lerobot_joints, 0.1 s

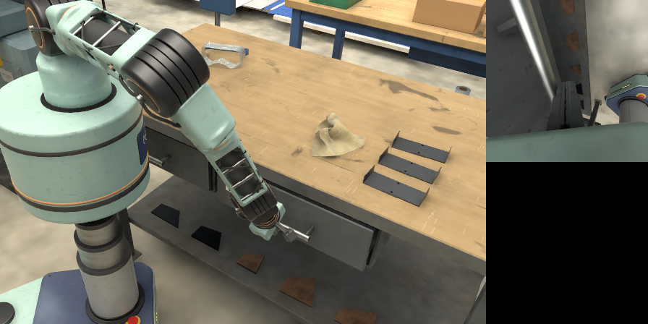R joints 62 80 28 101 18 6 -28, 483 -211 28, 35 35 -87, -61 -61 -50, 0. Torso joints 239. Camera 233 -1007 875, 15 79 -60, 98 -18 2
{"j1.pos": 62.2, "j2.pos": 80.3, "j3.pos": 27.7, "j4.pos": 100.7, "j5.pos": 17.5, "j6.pos": 6.4, "j7.pos": -28.2, "grip.pos": 0, "t1.pos": 239.2}

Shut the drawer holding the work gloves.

{"j1.pos": 61.9, "j2.pos": 80.3, "j3.pos": 27.9, "j4.pos": 100.7, "j5.pos": 17.6, "j6.pos": 6.5, "j7.pos": -28.0, "grip.pos": 0, "t1.pos": 239.3}
